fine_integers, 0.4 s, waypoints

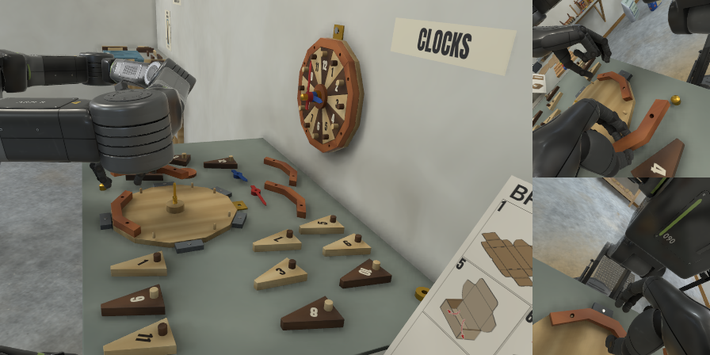R 314 -100 95, -1 0 -100, -99 13 1, 42, tips 15 18 124, 23 75 125, 6 75 125, -10 40 61, -22 40 57. L 392 70 53, -1 1 -100, 34 94 1, 14, tips 15 -30 124, 24 -59 126, 6 -60 125, -10 -40 59, -21 -40 53. Base. Camera 276 -943 455, 36 85 -39, 93 -36 5
31413,-9959,9514,20662,-23559,-46,4175,1493,1794,12429,2342,7450,12532,639,7488,12508,-993,4027,6150,-2220,4044,5676,39219,7031,5264,-5329,-30849,-125,1448,1490,-3023,12445,2365,-5915,12621,589,-6027,12534,-953,-3993,5871,-2122,-4000,5327,0,0,0

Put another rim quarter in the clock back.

40943,-9943,9800,10469,-29587,-33,4110,1494,1891,12429,2338,7435,12529,635,7496,12504,-993,4041,6419,-2168,3998,5808,41772,3137,5400,-89,-31354,38,52,1658,-4513,12027,2207,-5054,12324,559,-5342,12263,-1051,-4164,5658,-2136,-4134,5135,-2,-6,1
